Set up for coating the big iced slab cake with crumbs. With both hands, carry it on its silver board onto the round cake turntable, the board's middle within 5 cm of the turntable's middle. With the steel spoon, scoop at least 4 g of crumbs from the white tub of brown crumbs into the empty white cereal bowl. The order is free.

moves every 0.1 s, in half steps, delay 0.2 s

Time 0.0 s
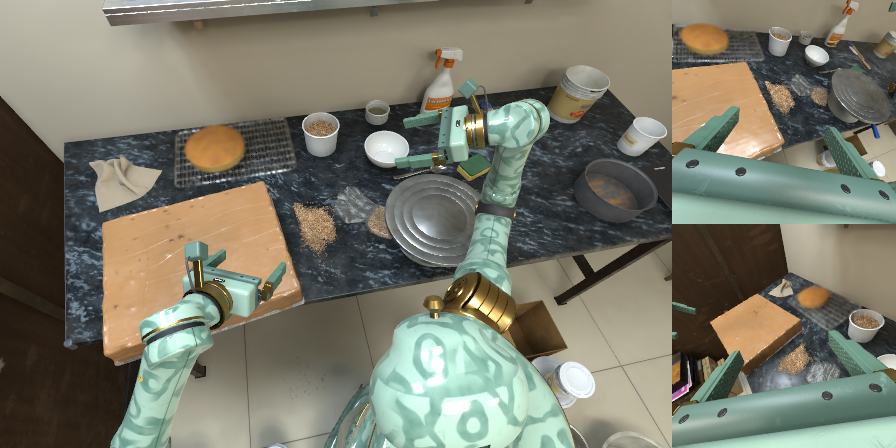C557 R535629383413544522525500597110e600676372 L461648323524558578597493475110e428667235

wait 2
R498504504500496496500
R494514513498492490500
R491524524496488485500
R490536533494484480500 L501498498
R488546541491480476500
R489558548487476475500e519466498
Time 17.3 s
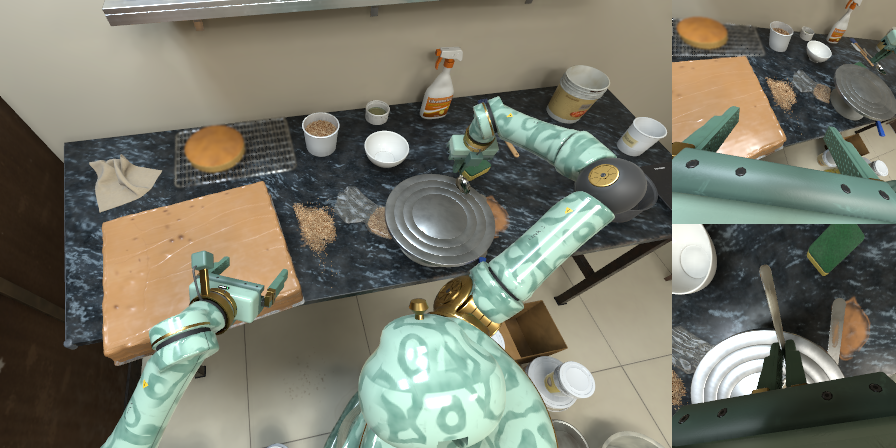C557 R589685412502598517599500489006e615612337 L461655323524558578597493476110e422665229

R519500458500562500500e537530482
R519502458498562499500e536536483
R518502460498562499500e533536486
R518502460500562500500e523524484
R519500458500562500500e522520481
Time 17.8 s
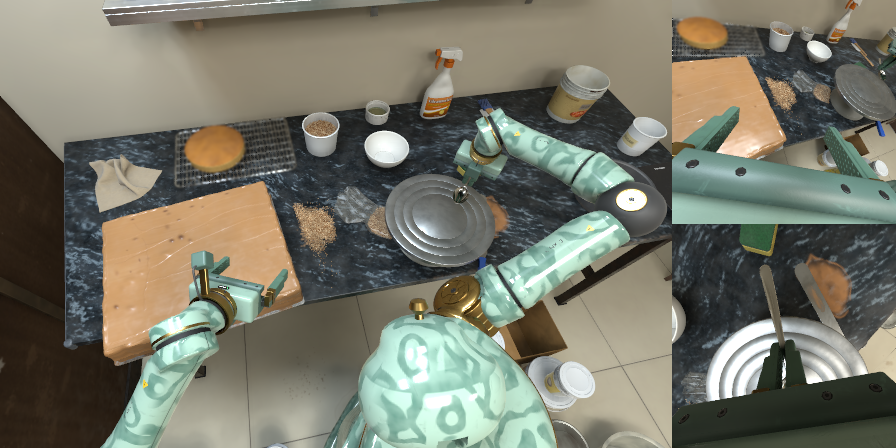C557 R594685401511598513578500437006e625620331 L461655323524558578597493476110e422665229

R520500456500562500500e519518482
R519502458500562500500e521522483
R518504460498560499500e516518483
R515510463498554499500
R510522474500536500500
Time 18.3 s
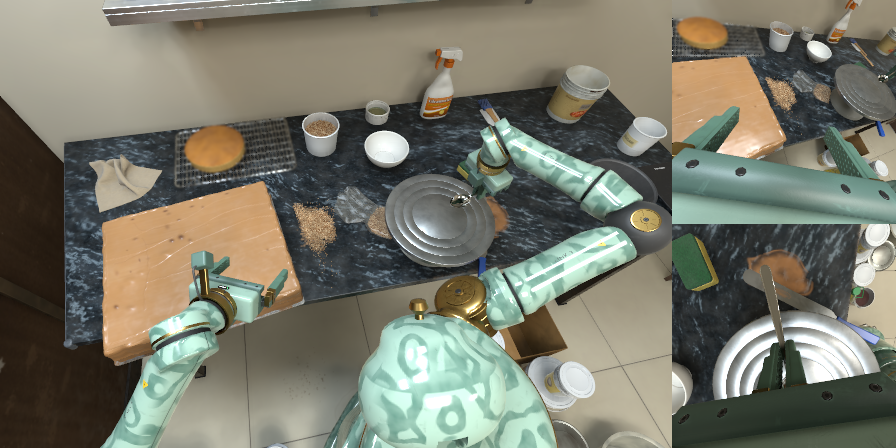C557 R599686391516598507537501407006e630625327 L461655323524558578597493476110e422665229

R507534485500518500500
R502536495499506502500
R501532498
R500518500500500500500
R498504499500500500525
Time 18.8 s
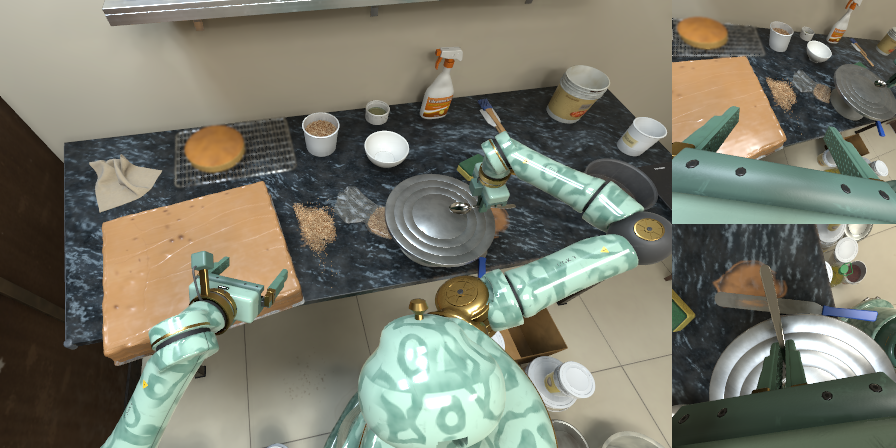C557 R601692385517599502509500400006e632629325 L461655323524558578597493476110e422665229

hold
hold
hold
R503498499
R501484498
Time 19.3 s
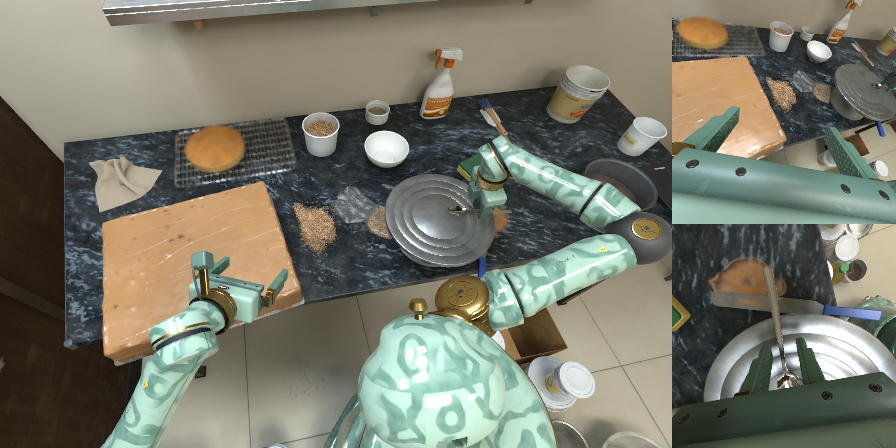C557 R601695385517599501509500400031e633629326 L461655323524558578597493476110e422665229

R500466500
R500442500e494484493
R500428500e498492495
R500436500e501500498
R500454500e501504503
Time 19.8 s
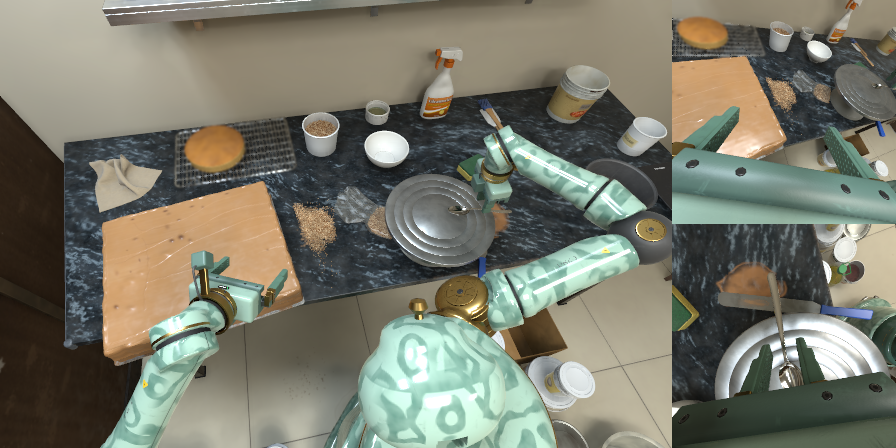C557 R601686385517599502509500400031e632627325 L461655323524558578597493476110e422665229

R503478499e501504503
R503492499
hold
hold
hold
R500500500500498500500
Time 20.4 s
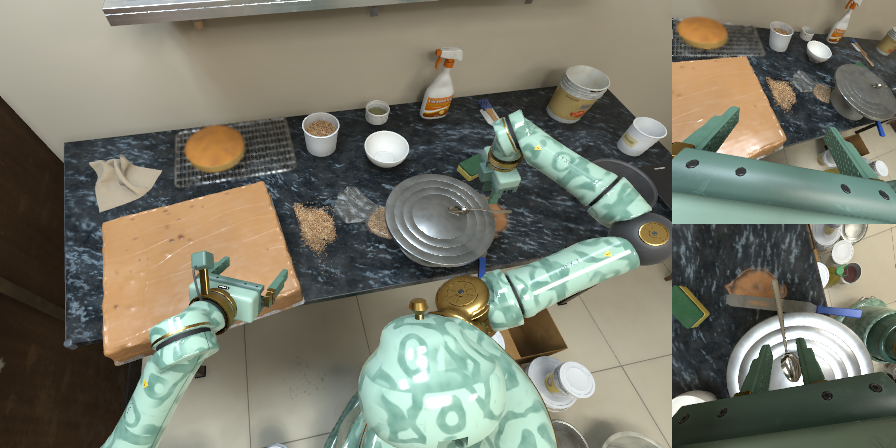C557 R601678385516599501509500400031e632627325 L461655323524558578597493476110e422665229

R501500498497496501500
R503500499497492503500
R505502498494488504500
R505502498493484506500e504510500
R508502497491478509500
R508504497491474511500e507514499
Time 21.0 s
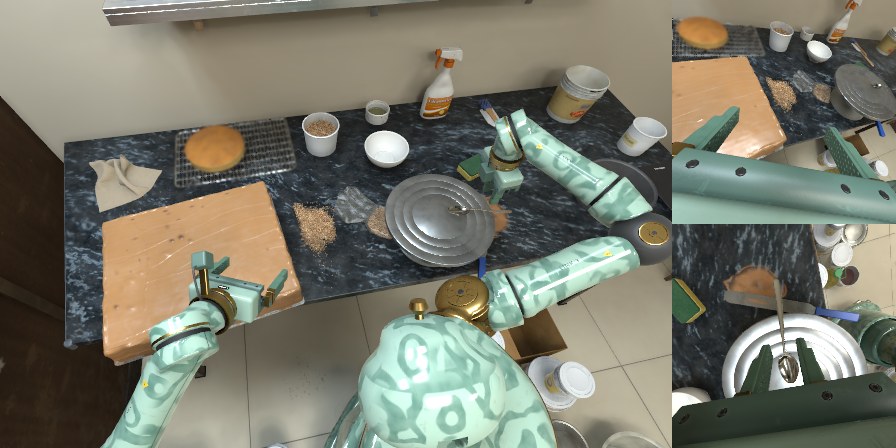C557 R602678385514599499518496402031e632628325 L461655323524558578597493476110e422665229

R509504495490470513500
R511506496489466515500e508516501
R511506496490460517500e508518501
R511506496490456522500e508520501
R512506497491454524500e506518501
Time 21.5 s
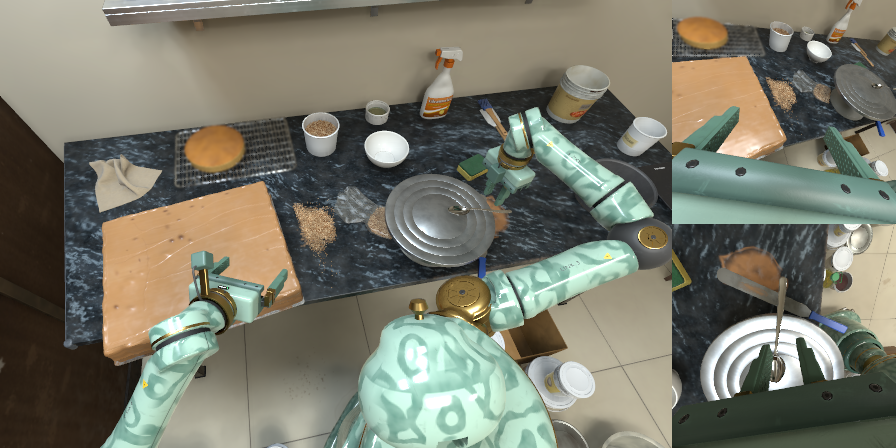C557 R604679385504600493543492410031e634631324 L461655323524558578597493476110e422665229

R512508497493452525500e506520501
R511508496496448529500e508520501
R511506496499446532500e509522500
R512506497502444534500e509522500
R512508497508442536500e507524499
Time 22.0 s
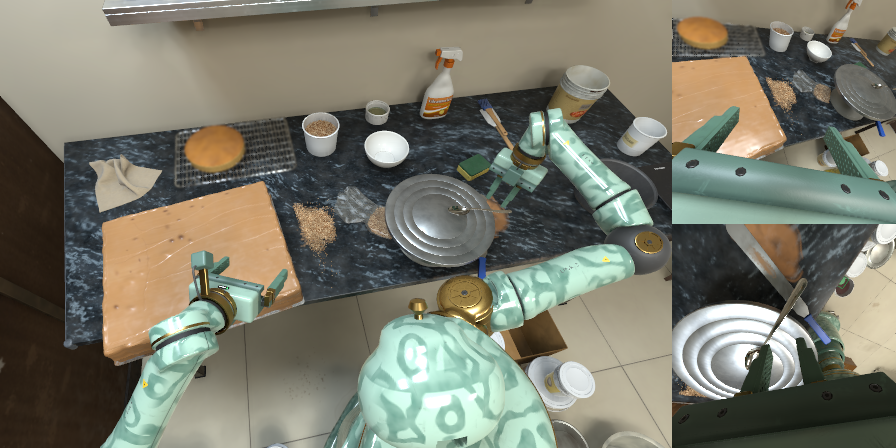C557 R607682384482597483581505442031e636637324 L461655323524558578597493476110e422665229

R512508499510440540500e507524499
R512506499514440542500e506526501
R512506499520442542500e508526501
R512506499524444544500e507526499
R513506501528446544500e506526501
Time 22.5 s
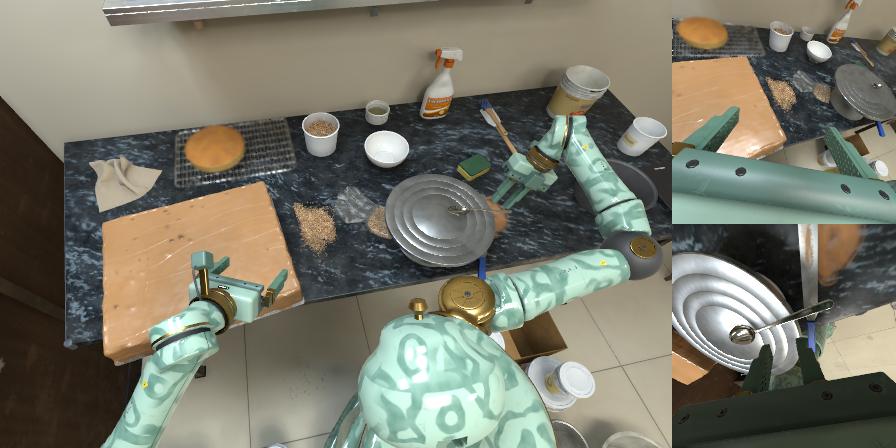C557 R610684383458588478591541493031e638644324 L461655323524558578597493476110e422665229

R512506503533448544500e505526502
R512506503537448543500e504526502
R513506501541452541500e504524502
R512506503542456539500e503526503
R512504503544460538500
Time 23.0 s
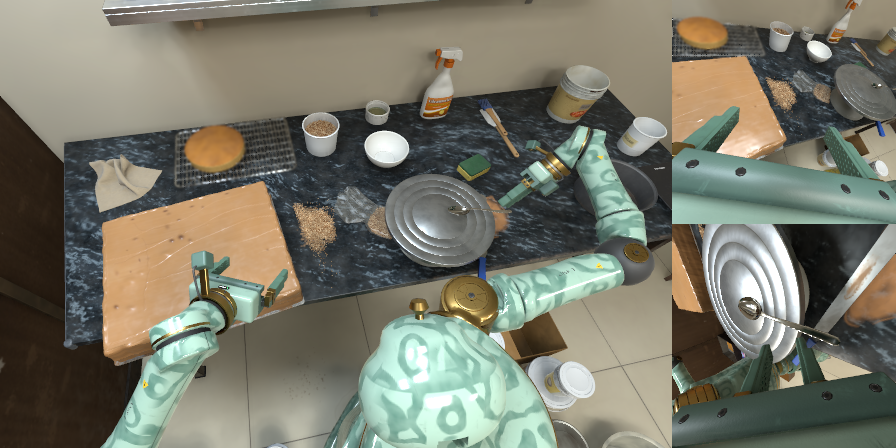C557 R613686384436574478559565547031e640651324 L461655323524558578597493476110e422665229

R512504503545464536500
R512504503544468533500
R511504505545472531500
R511504505544474529500
R512502503543478526500
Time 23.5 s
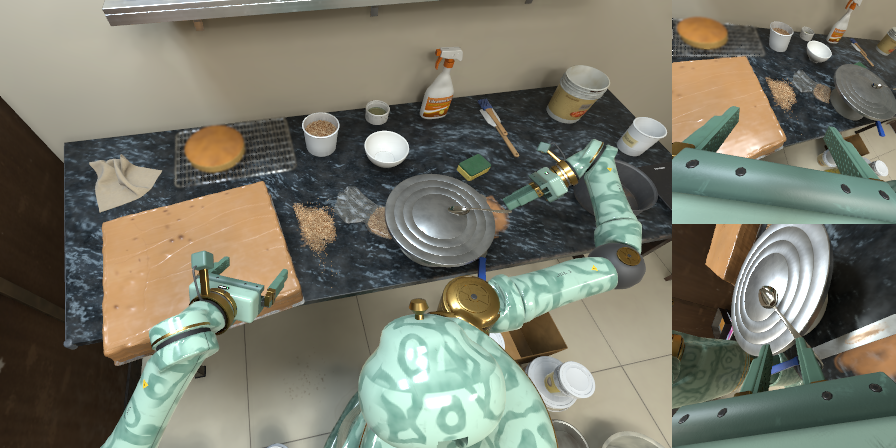C557 R616687385421558483519550585031e640656325 L461655323524558578597493476110e422665229

R512504503540482523500
R509502504537484519500
R507502503534486518500
R507502503528490515500
R506502501525492512500
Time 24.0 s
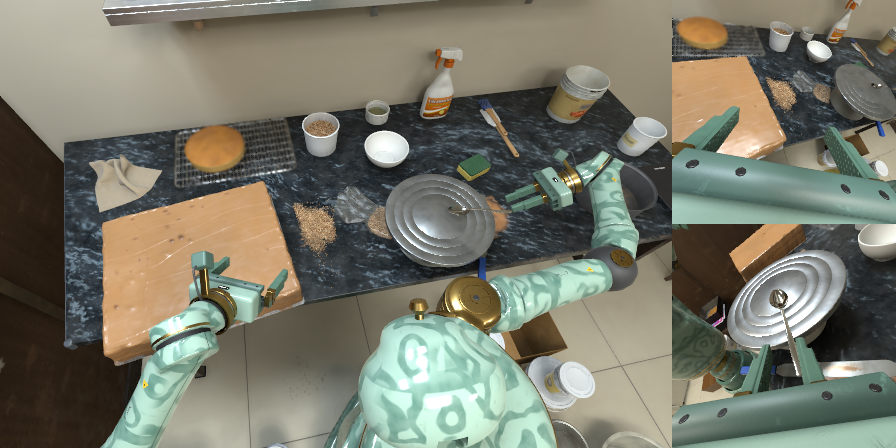C557 R619688387412546488496518598031e640660326 L461655323524558578597493476110e422665229

R506502501520494509500
R504500500515496507500
R502500501509498504500
R502500501505498502500
hold
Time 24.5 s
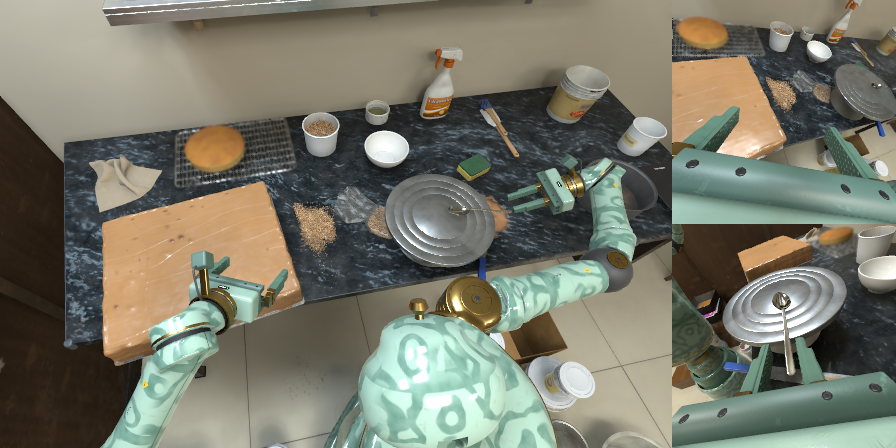C557 R620688387409541491491502600031e640662326 L461655323524558578597493476110e422665229

hold
hold
R496504498494500499500
R491510496487500499500
R485518495477502496500
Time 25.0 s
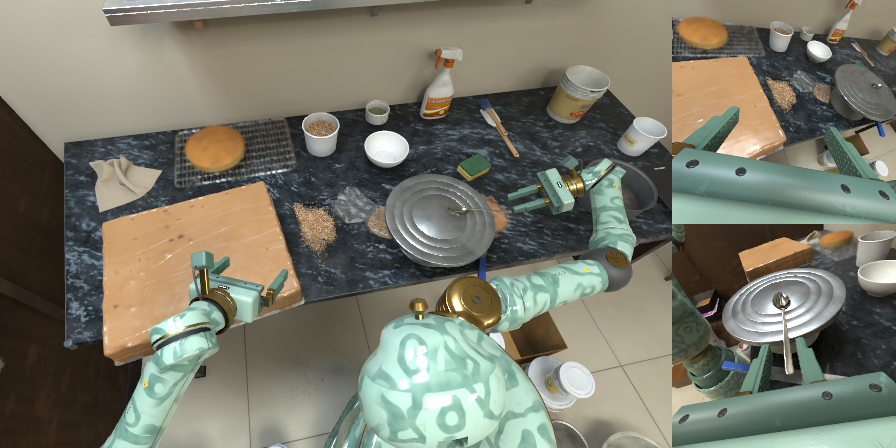C557 R620689387409540491490501600031e640663326 L461655323524558578597493476110e422665229

R481526494471502496500
R480532495473500497500
R480536495478500499500
R484534497487500499500
R488528497
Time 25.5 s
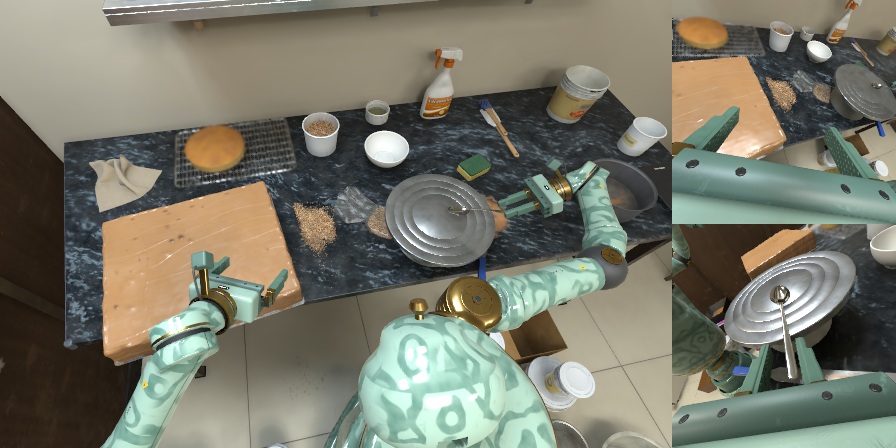C557 R616695386410540483491521597031e640664328 L461655323524558578597493476110e422665229

R495516498
hold
hold
R500500500500500500469
hold
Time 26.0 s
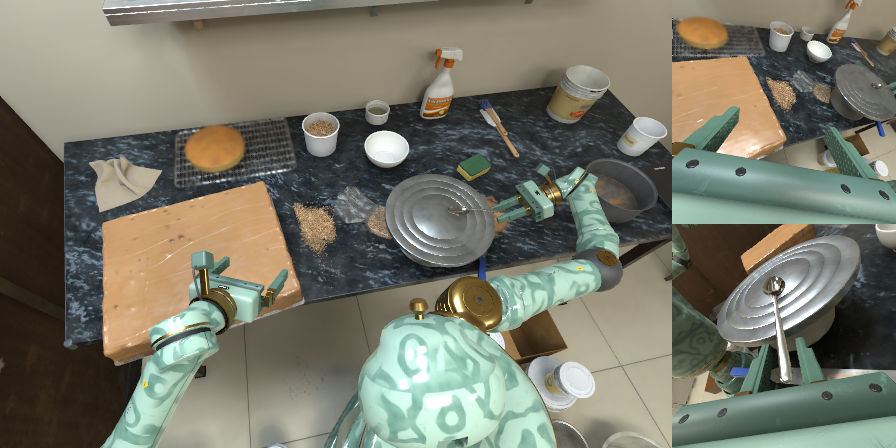C557 R613700386410540481491525596031e639667328 L461655323524558578597493476110e422665229

hold
hold
R501496498
R501486498
R500474500
R500458500
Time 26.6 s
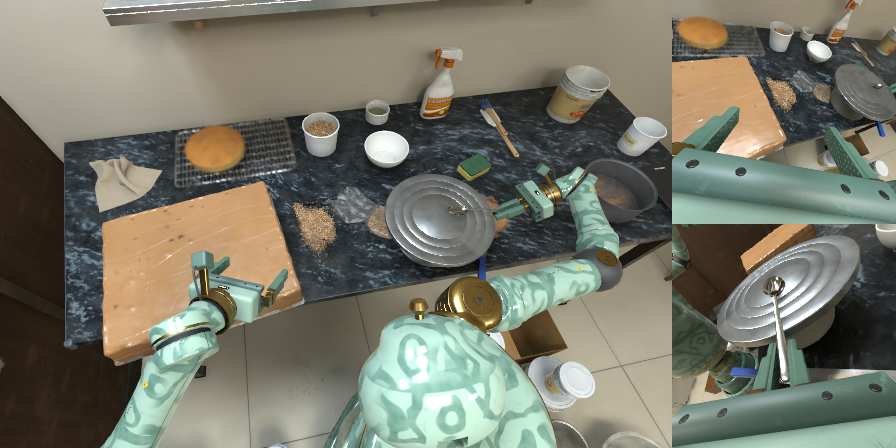C557 R613700386410540481491525596012e640666328 L461655323524558578597493476110e422665229

R500448500
R500452500
R500464500e500490500
R500480500
hold
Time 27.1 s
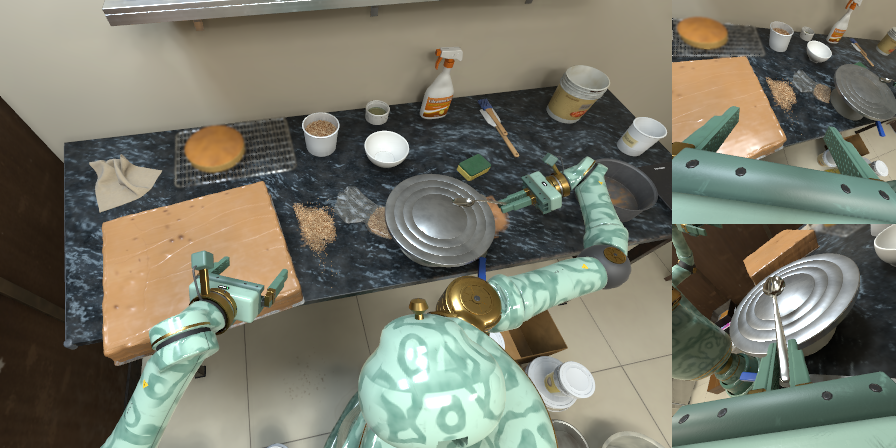C557 R614689386410540481491525596012e640661328 L461655323524558578597493476110e422665229

hold
R499500497
hold
hold
R485494509500502500500
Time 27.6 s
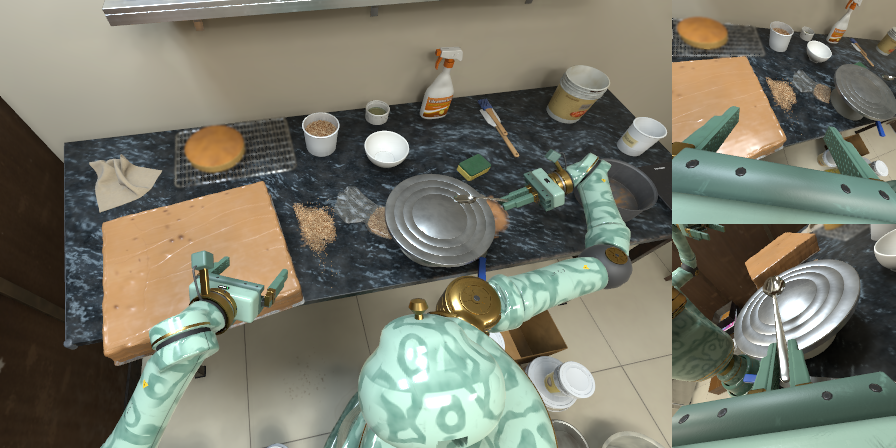C557 R613688386410540481491525596012e640661327 L461655323524558578597493476110e422665229

R467490520502504501500
R441488533504506500500
R421484543506508501500
R411480550506510501500e491544520
R408478553506512501500e488542527
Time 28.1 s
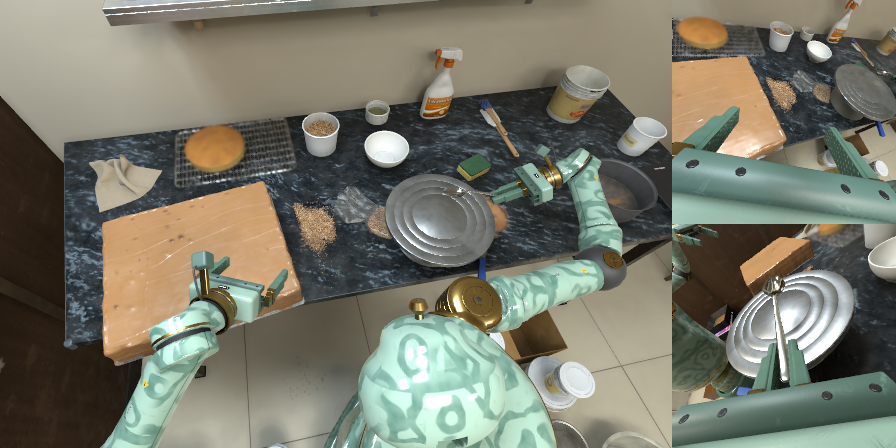C557 R604686391410541485494524597012e640665328 L461655323524558578597493476110e422665229

R406478552506512501500e485532533
R406478552506512501500e482526540
R406478552506512501500e479522541
R405478554506512501500e477512545
R406478552506512501500e476504548
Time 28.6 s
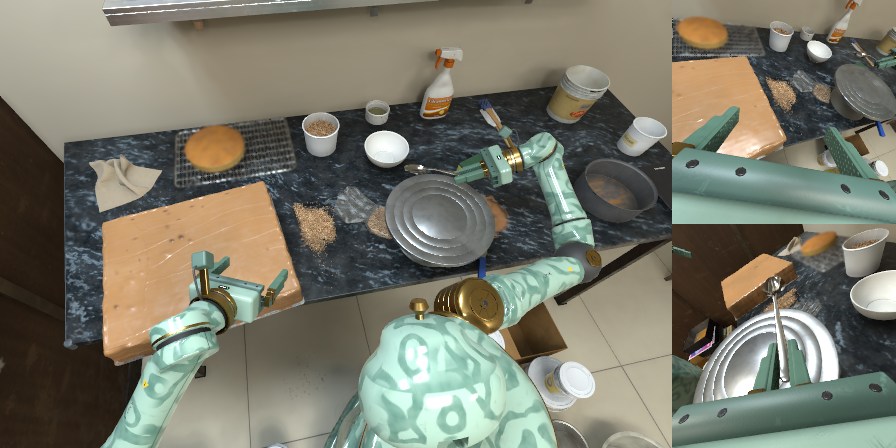C557 R577680406409541496504518598012e635674338 L461655323524558578597493476110e422665229

R406478552507510499500e471498550
R408482553506512496500e469496549
R407482554504514495500e468486551
R409484555501518492500e463478553
R409488555500522487500e459472556
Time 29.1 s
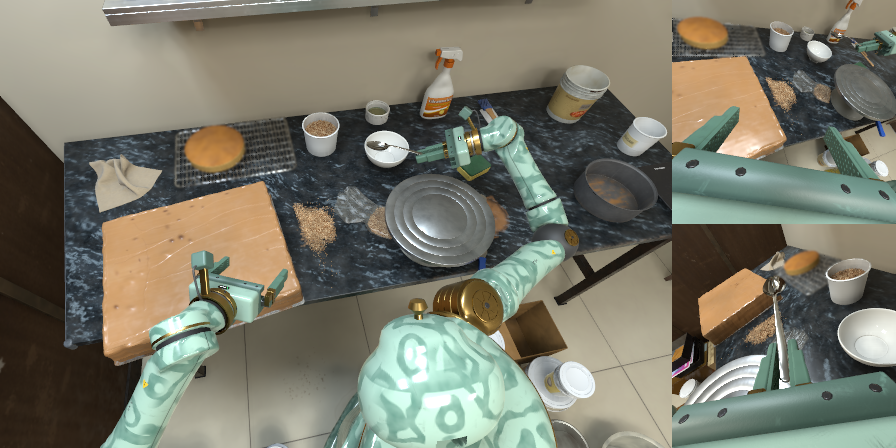C557 R553674420410544508515514598012e627673352 L461655323524558578597493476110e422665229

R409492555497526479500e451464559
R414496553493528473500
R425500549488532468500
R439504543487534466500
R450506539485534465500
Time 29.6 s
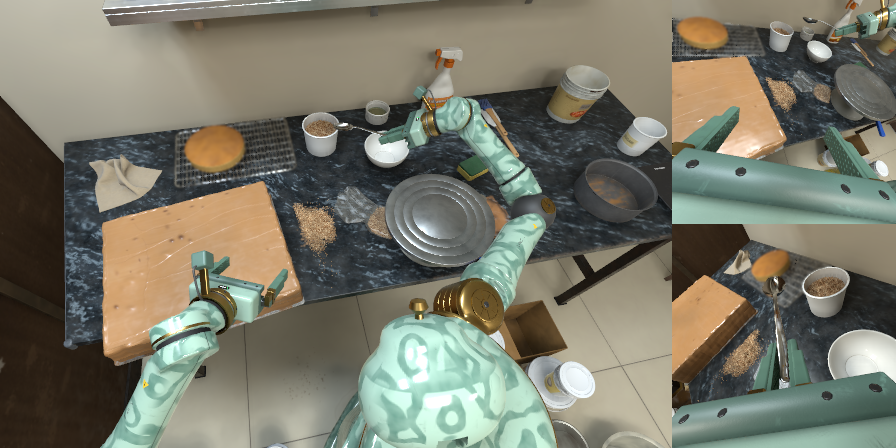C557 R532673433422559522536513592012e617666364 L461655323524558578597493476110e422665229

R456508533485532465500
R459508532483532464500
R462508531483532464500
R463506527483530464500
R467504524486528467500
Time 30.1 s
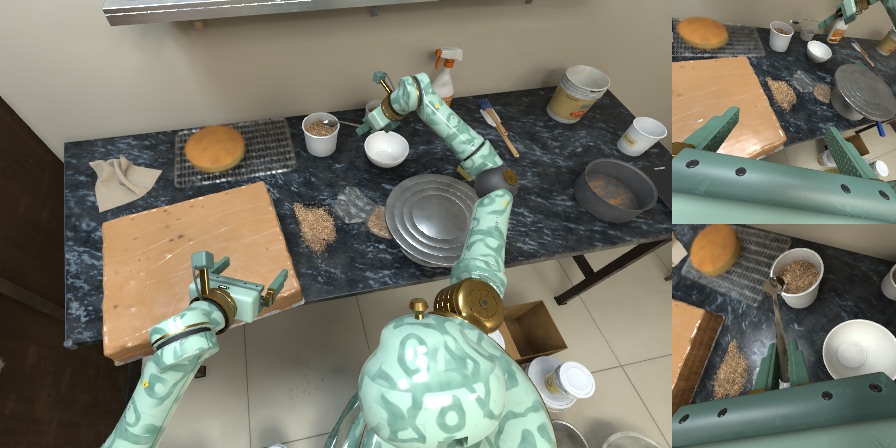C557 R518675443457585529567509573012e589656380 L461655323524558578597493476110e422665229

R474502519490524474500
R483502512493518481500
R495500506496508489500
hold
hold
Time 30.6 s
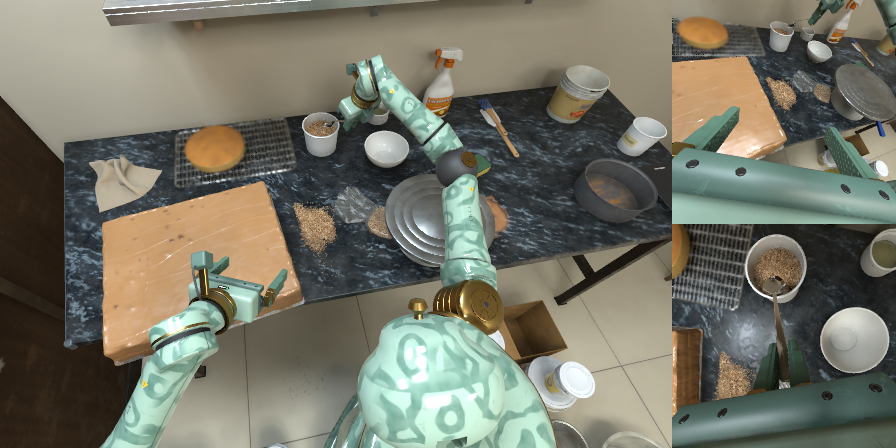C557 R512675447480594526580500560012e569648382 L461655323524558578597493476110e422665229

R501500498
hold
hold
R506510501
R510522502500498500500
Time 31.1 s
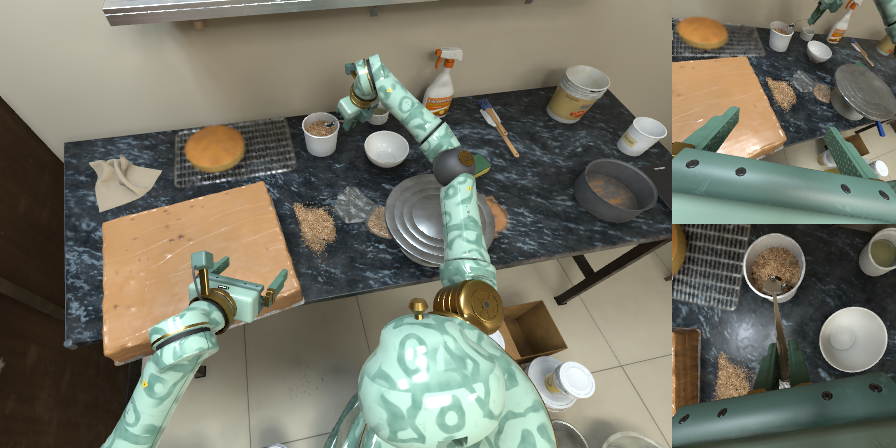C557 R512675447480594526580500560012e569648382 L461655323524558578597493476110e422665229

R503532508
R493538515500498500500
R487540518
R485538518
R487536518502500501500
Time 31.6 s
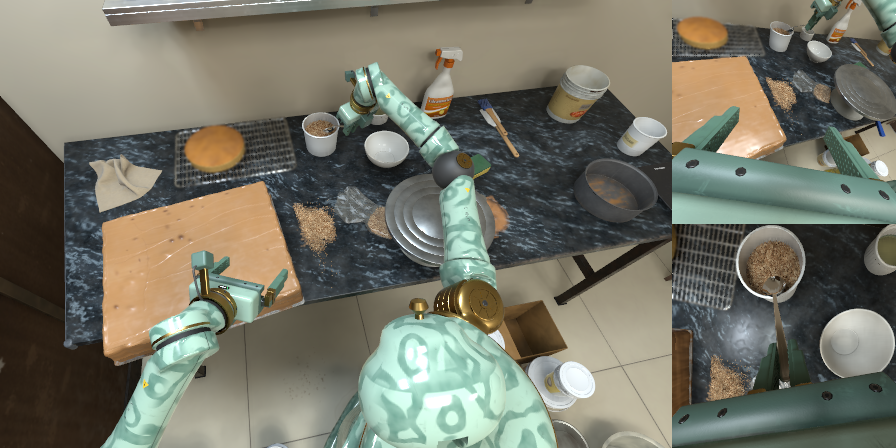C557 R512683449480595526579500561012e569651383 L461655323524558578597493476110e422665229

R487536518
R485538518
R485538518
R485534519
R485530524502500501500
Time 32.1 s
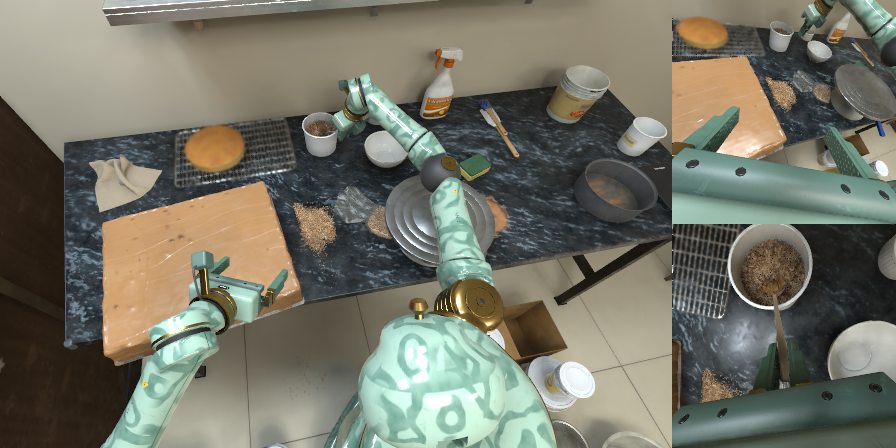C557 R508693455480594526579500561012e563655383 L461655323524558578597493476110e422665229

R485522524505498504500
R487514523508496506500
R498506514511492509500
R506502505514490513500
R513498500516488514500
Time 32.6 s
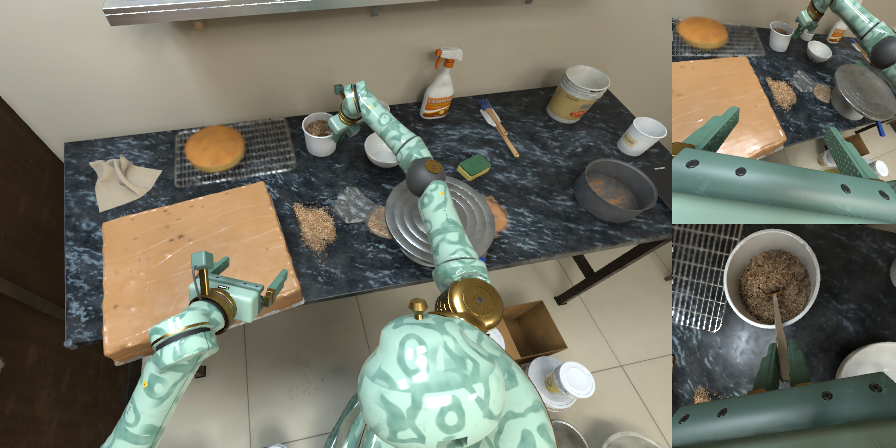C557 R504700461475592530577500564012e556659383 L461655323524558578597493476110e422665229

R514498498515488516500
R512498497515488516500
R513500500515488516500
R513500501513486515500
R514502504511486514500
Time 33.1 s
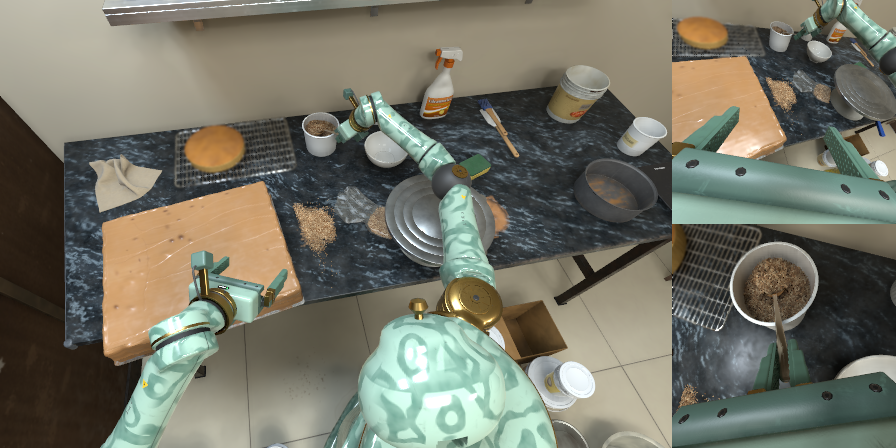C557 R507700461462584539571500571012e571663384 L461655323524558578597493476110e422665229

R513504506511486514500
R513504506511486514500
R513504506510486516500
R513504506510486516500
R513504506510486516500
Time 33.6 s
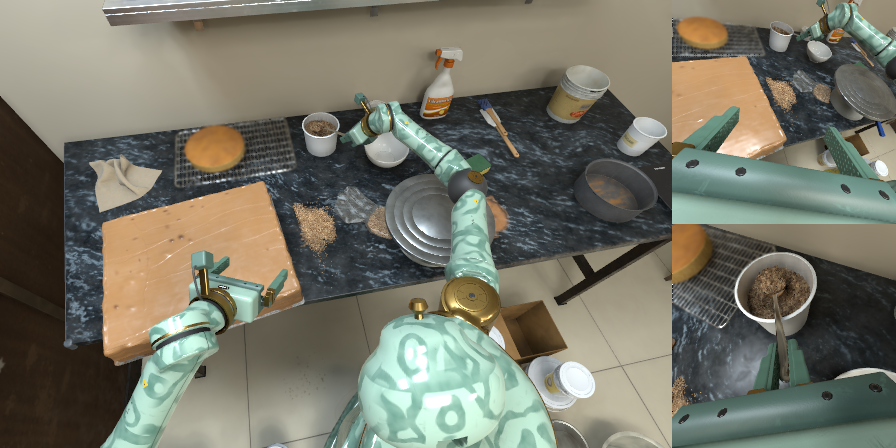C557 R510701462446574541561500579012e582666382 L461655323524558578597493476110e422665229

R510502507510486516500
R510502507510488516500
R509502509511490518500
R507502508511490518500
R507502508510490518500
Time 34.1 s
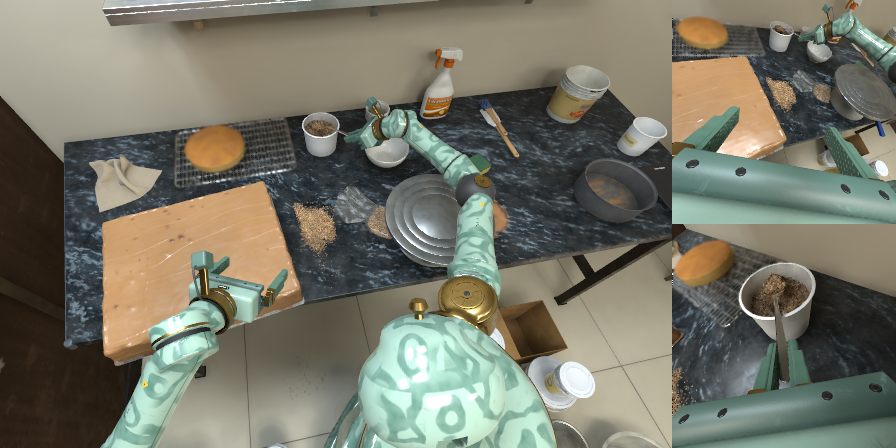C557 R513703464430559540550501587012e588669380 L461655323524558578597493476110e422665229

R506500505510490518500
R506500505509490519500
R506500505508492517500
R505500504506494511500
R501500503504496506500
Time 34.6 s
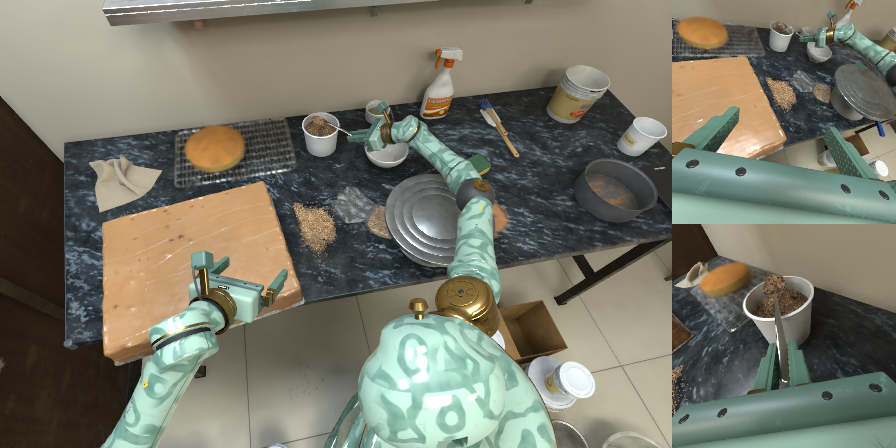C557 R514703466418543537542500591012e588673380 L461655323524558578597493476110e422665229

R500498500
hold
hold
hold
hold
